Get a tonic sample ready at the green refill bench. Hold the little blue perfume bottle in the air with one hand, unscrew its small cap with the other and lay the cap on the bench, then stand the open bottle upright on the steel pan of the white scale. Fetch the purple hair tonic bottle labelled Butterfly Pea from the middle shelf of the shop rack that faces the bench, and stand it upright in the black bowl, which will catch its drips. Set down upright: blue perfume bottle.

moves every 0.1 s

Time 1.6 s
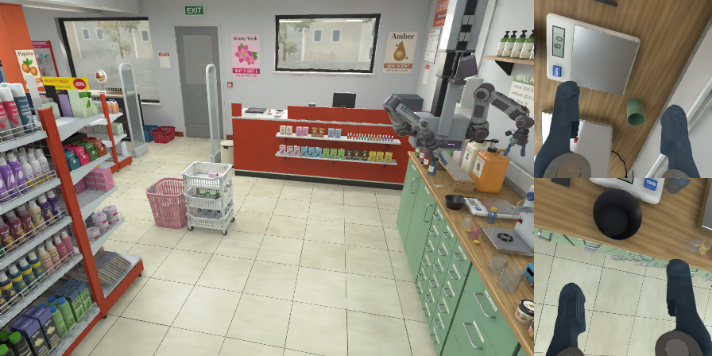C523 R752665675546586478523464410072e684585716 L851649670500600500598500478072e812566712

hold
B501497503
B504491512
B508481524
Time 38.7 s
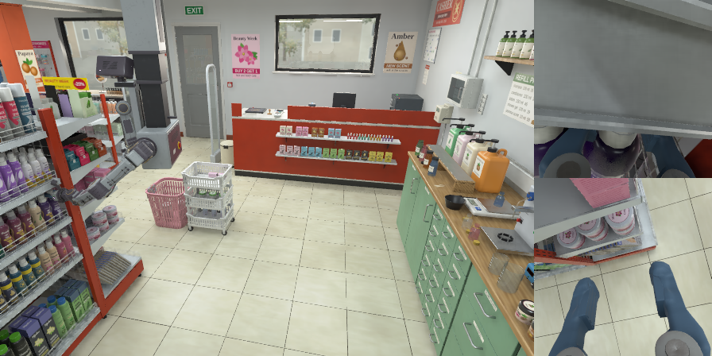C523 R265697732447584513523500597046e283591724 L194693643406509533534500594025e293664596

hold
L501499499500500501500
L505493498501500503500
L510488497501500507500
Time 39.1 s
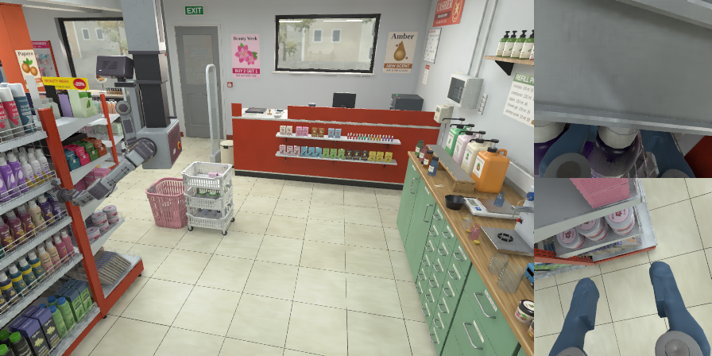C523 R265697732447584513523500597046e283592724 L194693643406508533533500594024e293664595

L517485496503500513500
L523486495504500519500e516517499
L527489495505501522500
L528492495505500523500
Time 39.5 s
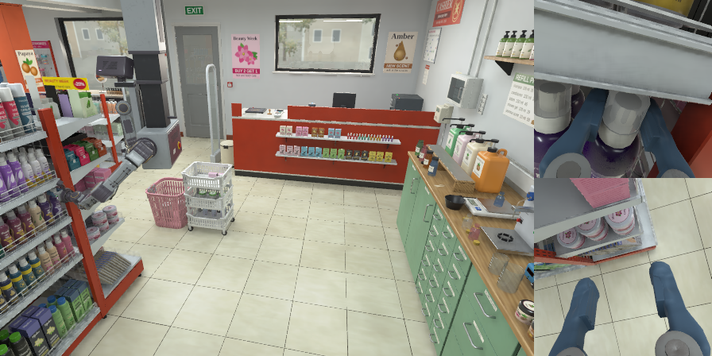C523 R265697732447584513523500597046e283591724 L201688641406490534533502594024e297668594

L526494495504500523500
L525494495504500521500
L523491496503500518500
L522486496503500515500
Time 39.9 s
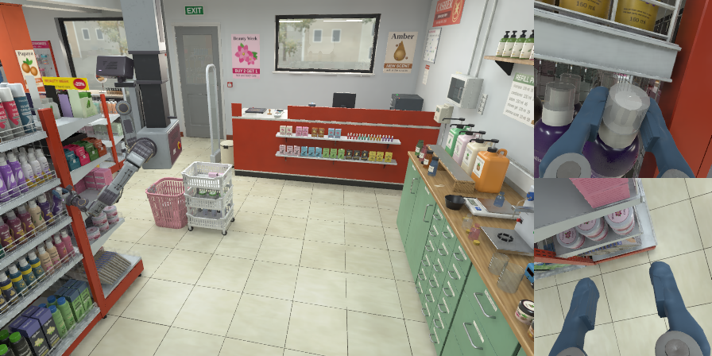C523 R265697732447584513523500597046e283591724 L209686639411467532533505594024e301674598

L521478496502500512500
L523471496502500509500
L530468494500500501500
L537469493499500494500
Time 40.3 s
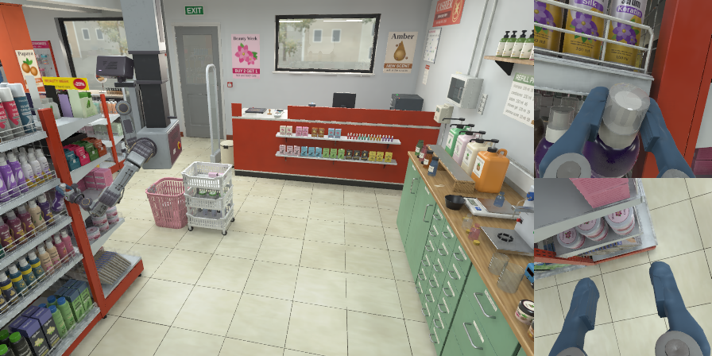C523 R265697732447584513523500597046e283591725 L217678637415458531531506595024e305673592

L534475493498501487500
L527481495497501484500
L518486497496501482500
L513489498496501482500
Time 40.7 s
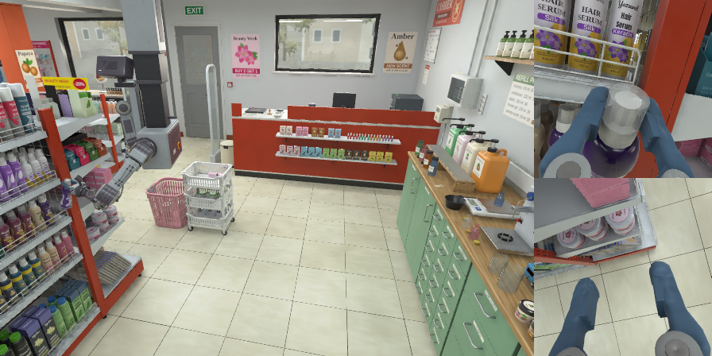C523 R265697732447584512523500597046e283591725 L227672635409474532532504595024e311662578

L509492499496501481500
L506495499496500481500
L504497500496500481500
L504498499496500482500
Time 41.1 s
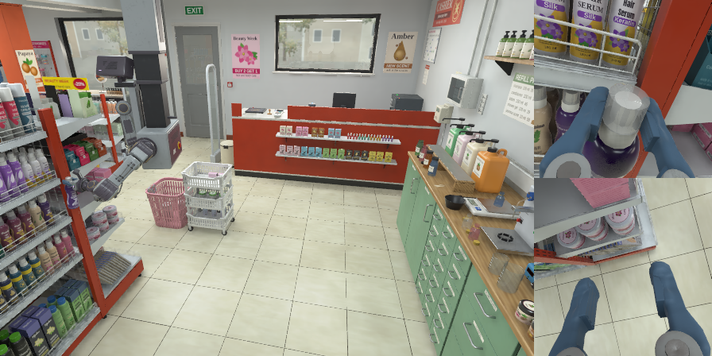C523 R265697732447584512523500597046e283591724 L230670635406497533533501594024e314652571

L503499499497500487500
hold
hold
hold
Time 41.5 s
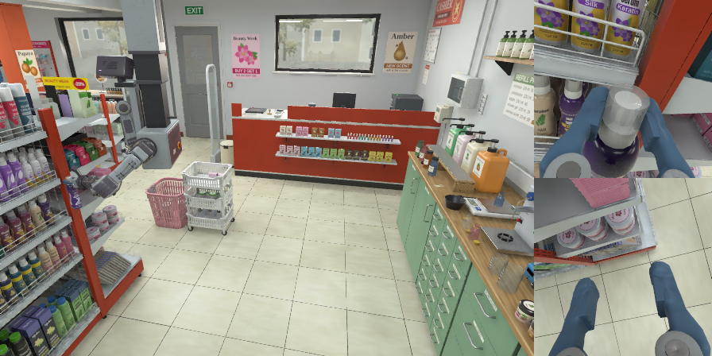C523 R265697732447584513523500597046e283591724 L230670634406508533533500594024e316648569

hold
B499500501
B496502504
B491504510
B484507518
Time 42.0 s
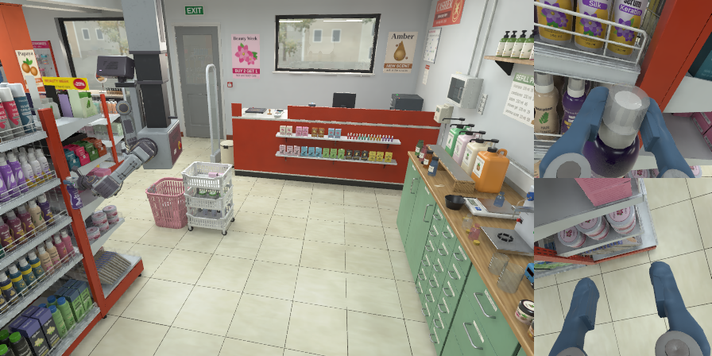C523 R266697730447584512522500598046e284591723 L232669632406508532532500595024e319648568

B477510526
B471513533
B465516540
B459518547
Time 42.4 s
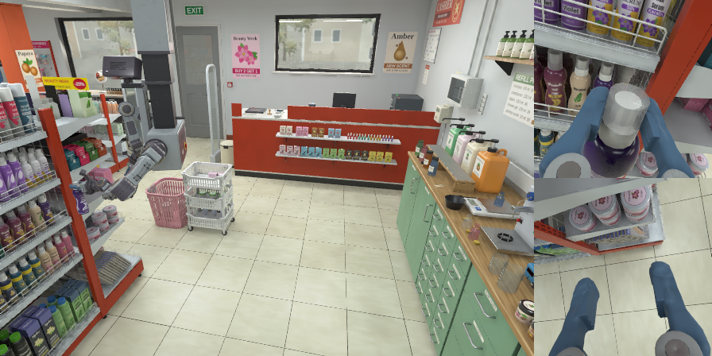C523 R274697717446584507513500599046e292591712 L250669617403508523523500597024e342648561

B454519553
B449521558
B445522562
B441524566
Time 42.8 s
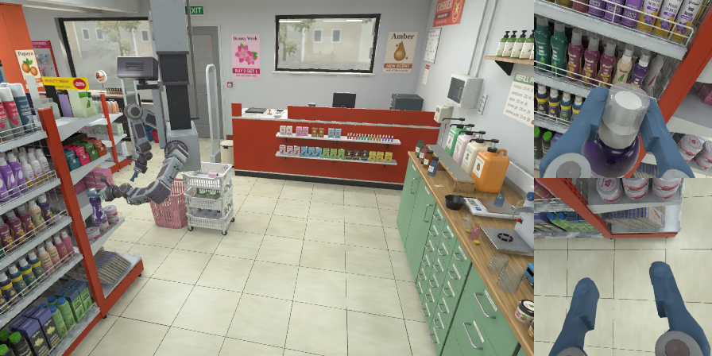C523 R291697697446584498496500600046e310591695 L285669594401508506506500600024e385648555

B438525570
B436526573
B434526575
B432526576
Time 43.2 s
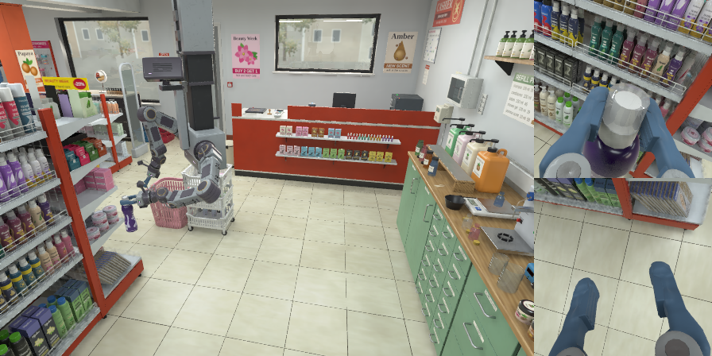C523 R318697676448584486474500597046e337591678 L334669574402508485485500599024e440648557

B432526577
B432526577
B434526575
B435526573
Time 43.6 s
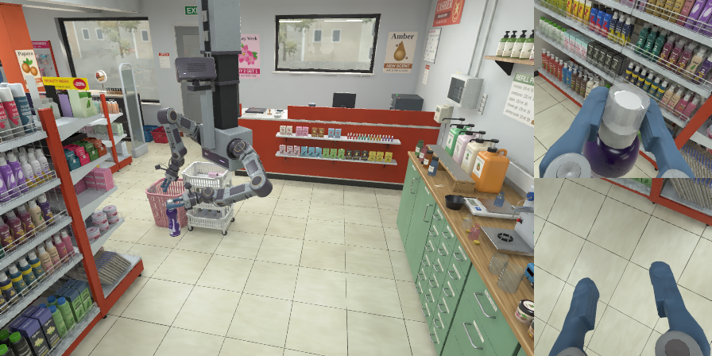C523 R351697660452584475453500588046e368591667 L389670565408508463463500593024e496648573

B438525571
B441524567
B444522563
B448521558
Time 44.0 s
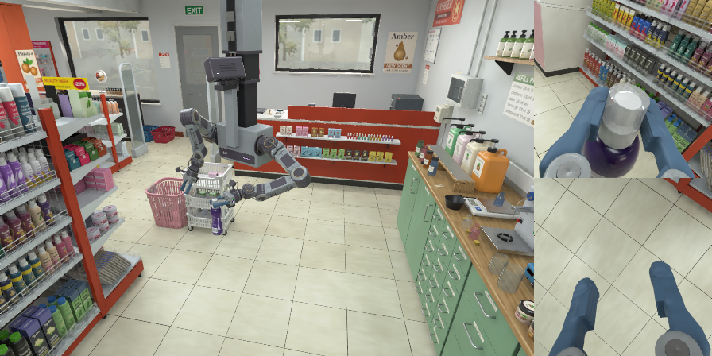C523 R382697653459584466436500577046e398591663 L439670567417508445445500583024e542648597

B454519553
B459518547
B465516541
B470513534
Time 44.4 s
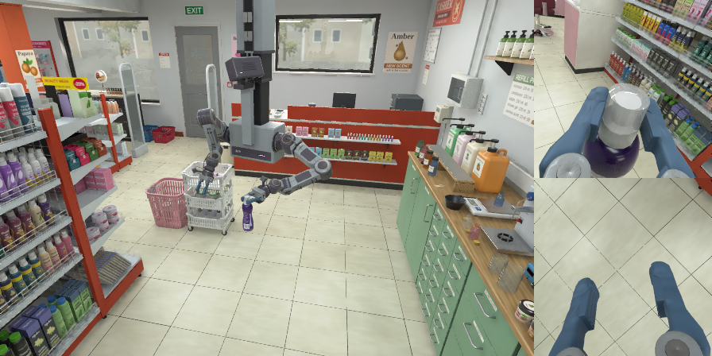C523 R405697652464584460426500567046e419591664 L473670575426508433433500574024e571648619

B477510527
B483507520
B490505512
B496503505
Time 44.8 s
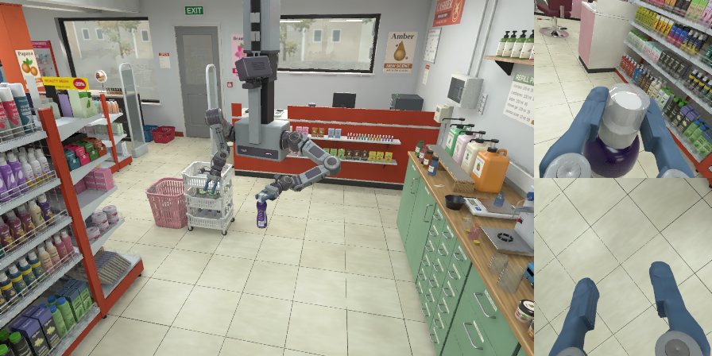C523 R414697653467584458421500562046e428591666 L488670581430508429429500570024e583648631

B500504505
B501510510
B500518518
B499526526
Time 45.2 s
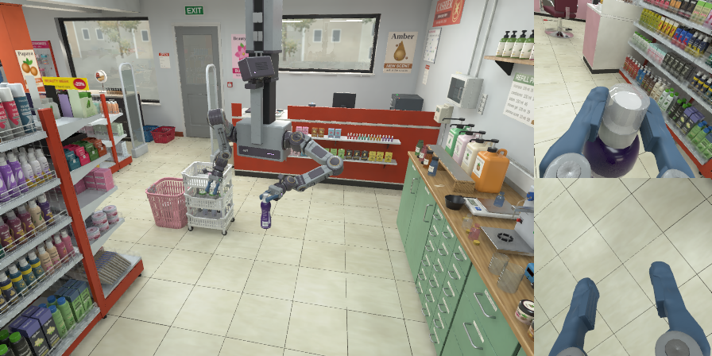C523 R419697649468584457420500560046e433591662 L495670579433508427426500568024e589648632

B499533534
B499539541
B499545547
B498550552
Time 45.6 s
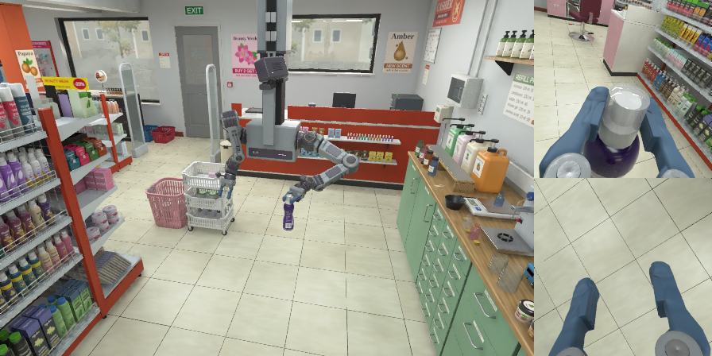C523 R441697635473584453413500550046e453591650 L525670574442508419419500559024e612648638

B498555557
B497559562
B497563566
B496567570
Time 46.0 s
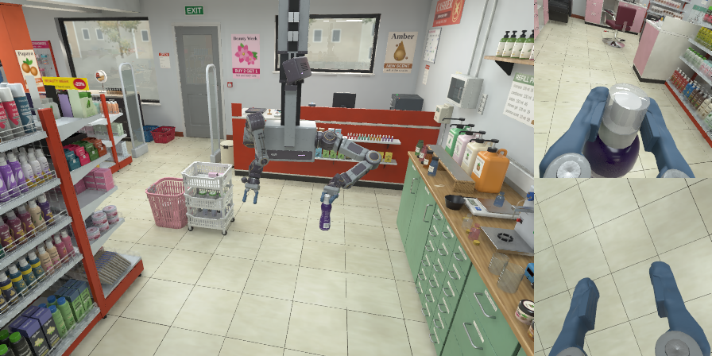C523 R479697619482584449406500533046e488591636 L572670574457508410410500543024e646648653

B496570573
B496571575
B496572575
B496573576
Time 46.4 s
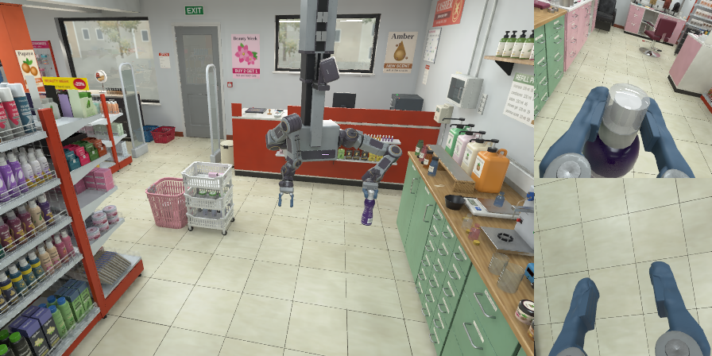C523 R528697609494584446401500511046e533591628 L629669586478508403402500522024e683648679

B496573576
B496572575
B496570573
B496568571
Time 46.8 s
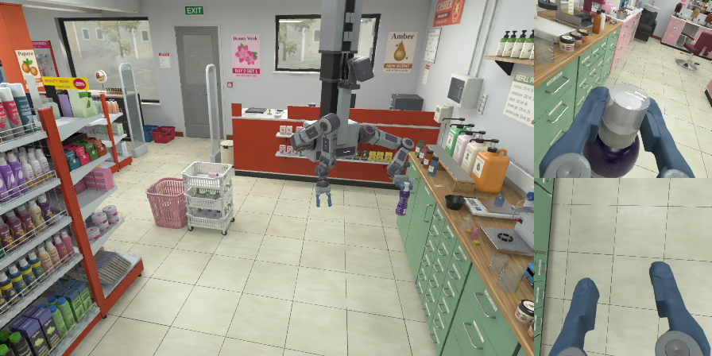C523 R579697611506584446401500489046e579591630 L682669611500508400400500500024e714648714

B497564568
B497561564
B498556559
B498552553
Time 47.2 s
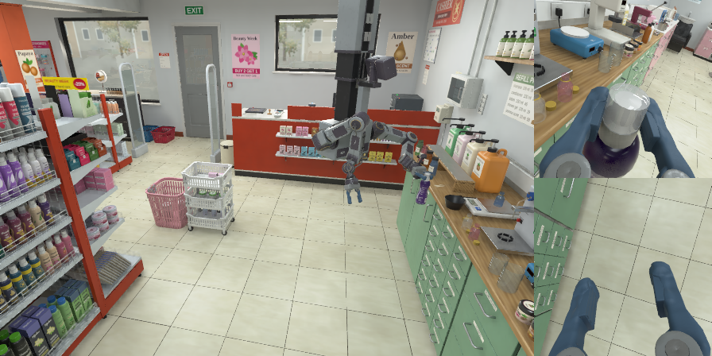C523 R621697621516584449405500470046e617591640 L722670641520508402402500480024e734648748

B499546548
B499540542
B499534536
B499527529
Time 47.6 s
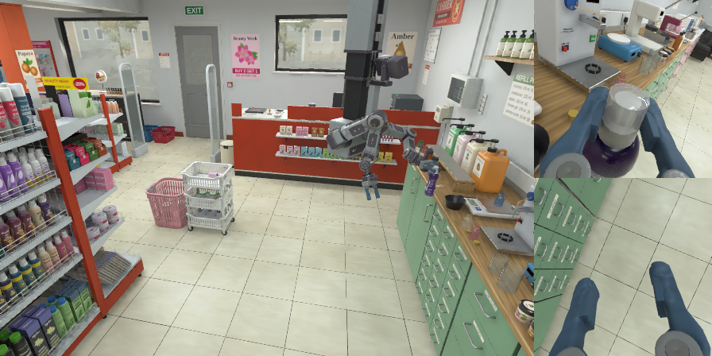C523 R647697632523584451409500458046e642591650 L745670665532508406405500468024e743648773

B500520521
B500513513
B500506506
hold
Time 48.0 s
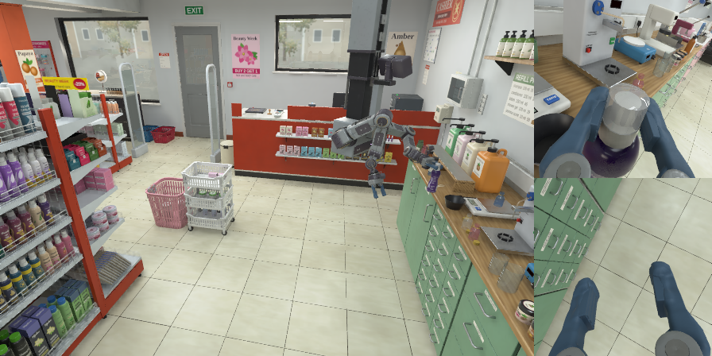C523 R656697637525584452411500454046e650591655 L752670675536508407407500463024e745648782

hold
hold
hold
hold
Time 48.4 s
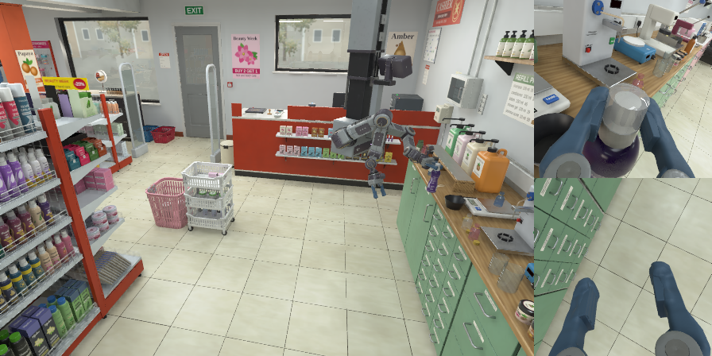C523 R656697637525584452411500454046e650591655 L752670674536508407407500463024e745648782

hold
L519499493500497500500
L538499485500494500500
L553499479499492500500
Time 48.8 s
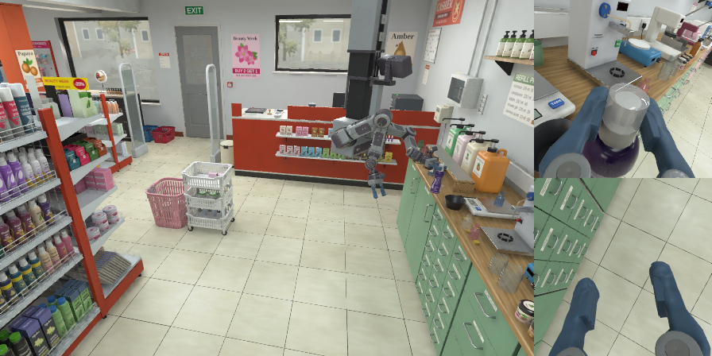C523 R656697637525584452411500454046e650591655 L759670671540508409408500460024e746648780

L557499478500491500500
L557500479500491500500
L555502480500491500500
L546510483500492500500
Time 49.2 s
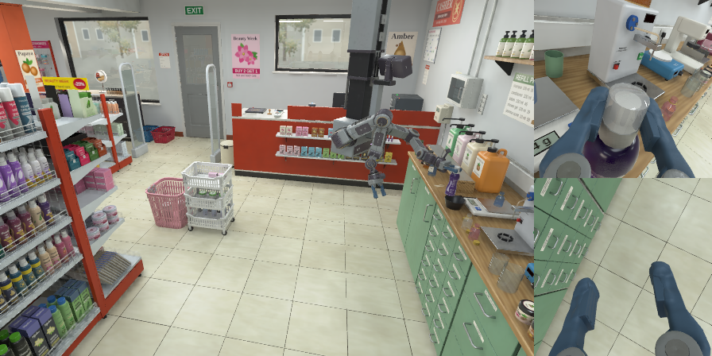C523 R656697637525584452411500454046e650592655 L777670663548507413413500452024e748649771

L534520488500494500500e498515478
L519534494
L509542498
L503540500
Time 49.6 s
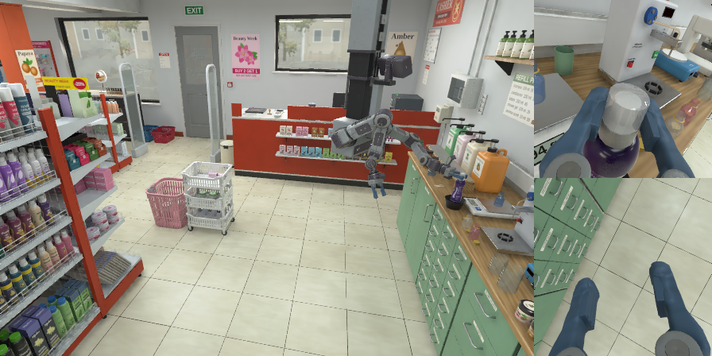C523 R656697637525584452411500454046e650591655 L784681661551507415414500448024e747655764

L500532500
L500521500
L500512501
hold
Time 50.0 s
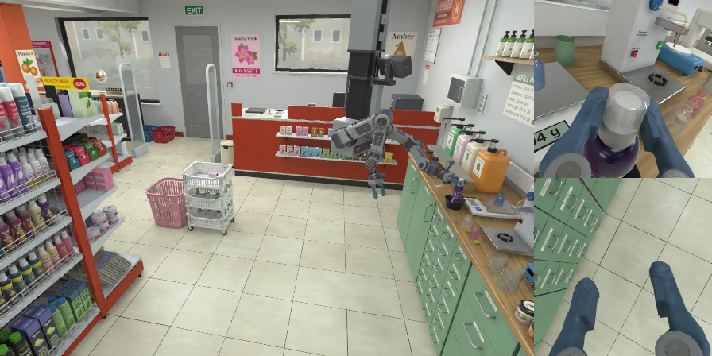C523 R656697637525584452411500454046e650591655 L784688661552507415414500448024e745659761

hold
L500500500
hold
hold
L500500500500500500536
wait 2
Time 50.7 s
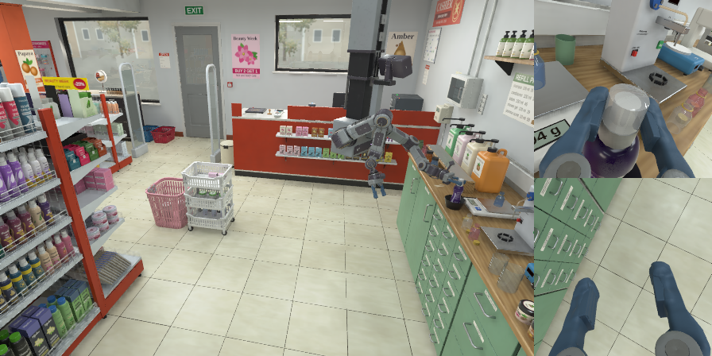C523 R656697637525584452411500454046e650591655 L784688661552507415415500448027e745659761

hold
hold
hold
hold
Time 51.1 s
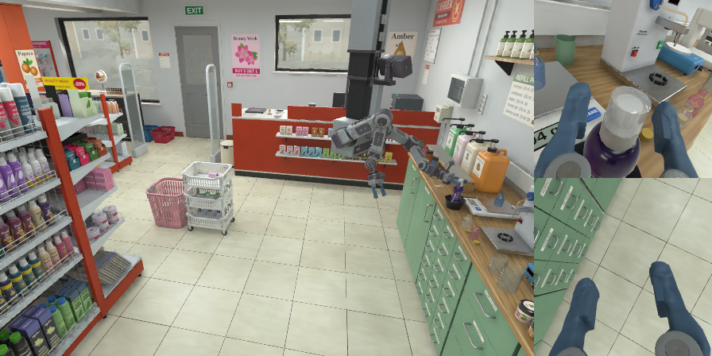C523 R656697637525584452411500454046e650592655 L784688661552507415415500448060e745659761

hold
L496499506502500501500
L488497518505499503500
L481496530508499505500
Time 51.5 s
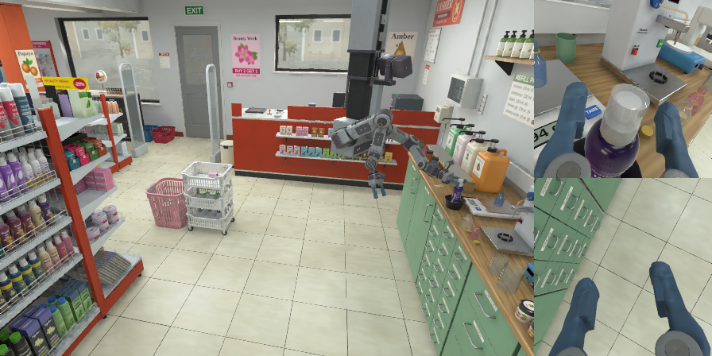C523 R656697637525584452411500454046e650591655 L783688663552509415415500448060e745658764

L477495536511500506500
L477496535513500508500
L478497532516501510500
L479497530517500511500
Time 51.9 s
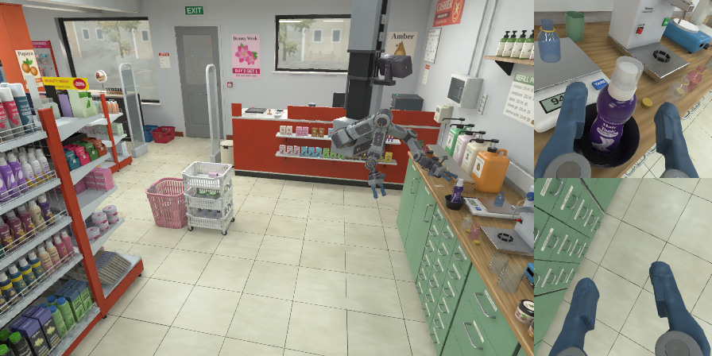C523 R656697637525584452411500454046e650591655 L775687674551525418415500447060e746649777

L480497530518501512500
L480498531519500512500
L480498531519500512500
L484498527516500510500
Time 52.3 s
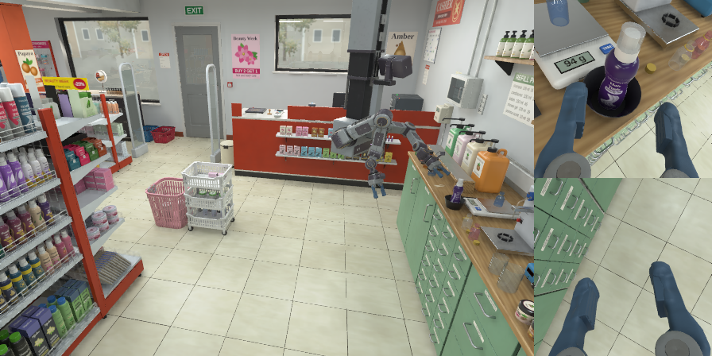C523 R656697637525584452411500454046e650592655 L769686685546548425415500448060e746640785

L491499518511500507500
hold
hold
hold
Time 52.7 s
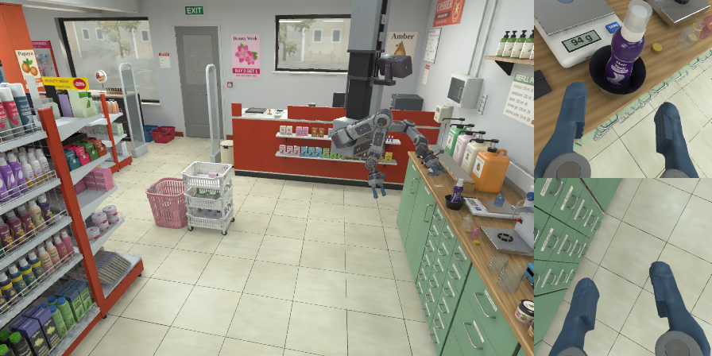C523 R656697637525584452411500454046e650591655 L767685689543557430415500448060e746637787

hold
hold
hold
hold
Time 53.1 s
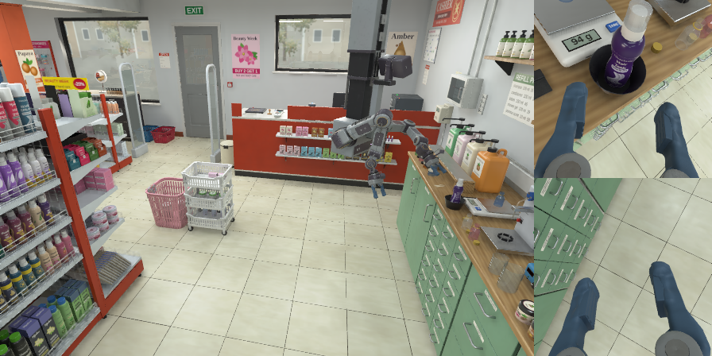C523 R656697637525584452411500454046e650591655 L767685689543558430415500448060e746637787

hold
hold
hold
hold
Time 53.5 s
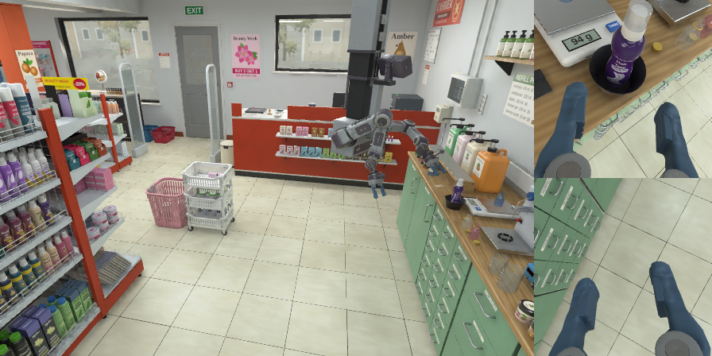C523 R656697637525584452411500454046e650591655 L767685689543558430415500448060e746637787

done
